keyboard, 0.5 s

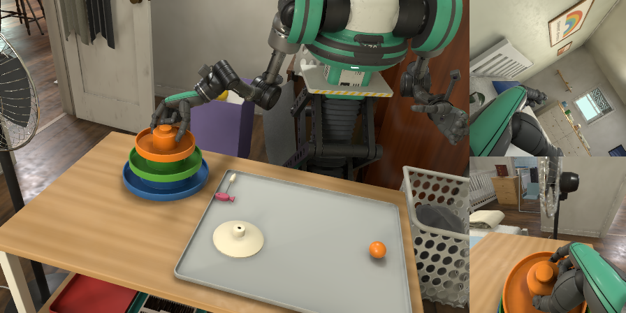R -147 520 911, -25 81 -54, -93 -4 38, 38, tips 16 12 125, 15 85 125, 6 45 63, -10 42 56, -22 42 51. L 521 396 854, -85 -17 -50, -51 4 86, 96, tips 15 12 123, 21 -106 124, 4 -106 125, -13 -107 122, -28 -104 102. Base. Camera 655, 4 54 84, 100 -7 0

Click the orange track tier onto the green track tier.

R> f12 x15
